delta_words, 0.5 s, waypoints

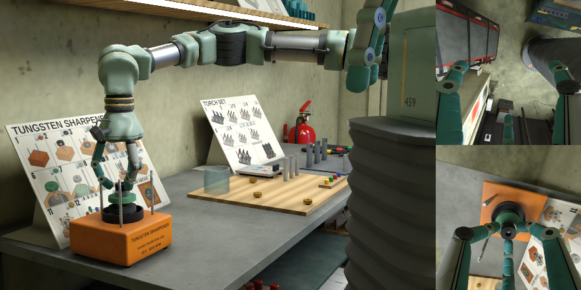R -203 244 1032, 0 100 0, -67 0 75, 34, tips 0 -25 146, 22 12 146, -21 12 146. L 180 11 475, 0 100 0, -17 0 99, 142, tips 0 82 147, 71 -41 147, -71 -41 147. Base. Camera 397, 0 16 99, 100 0 0

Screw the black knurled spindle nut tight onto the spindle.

R up 1 ccw 38 close 1t500501500i500500500m500500500 L right 0 B500500500
